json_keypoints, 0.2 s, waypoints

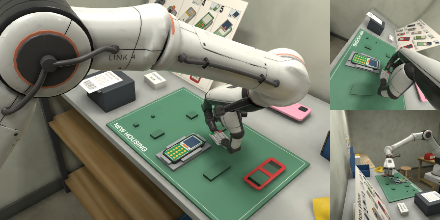R 672 -108 41, 2 2 -100, 46 89 3, 22, tips 24 36 154, 24 96 156, 9 63 92, -14 59 82, -31 59 74. Camera 104 -418 602, 61 53 -60, 65 -76 -1
{"arm": {"points": [669.5, -110.6, 160.9, 662.2, -126.7, 40.3, 681.5, -89.4, 41.5], "thumb": [23.7, 36.5, 154.5], "index": [24.2, 96.4, 156.1], "middle": [9.2, 63.2, 91.6], "ring": [-13.8, 59.3, 81.6], "little": [-30.9, 58.8, 73.8]}}

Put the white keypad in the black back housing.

{"arm": {"points": [653.6, -100.8, 166.0, 648.0, -108.0, 45.6, 665.1, -87.5, 46.6], "thumb": [24.0, 39.6, 153.2], "index": [24.8, 92.5, 154.5], "middle": [9.2, 62.6, 92.0], "ring": [-14.0, 59.6, 81.5], "little": [-30.5, 58.8, 73.6]}}
